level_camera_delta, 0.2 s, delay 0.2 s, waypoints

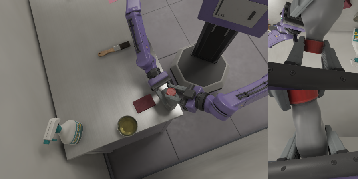R 96 845 223, 51 17 -84, -86 0 -52, 51. L 92 760 228, -76 50 42, -48 0 -88, 38. Camera 927, -8 95 31, 100 8 0

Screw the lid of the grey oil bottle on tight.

R500501500500500500490 L499500499500500500512
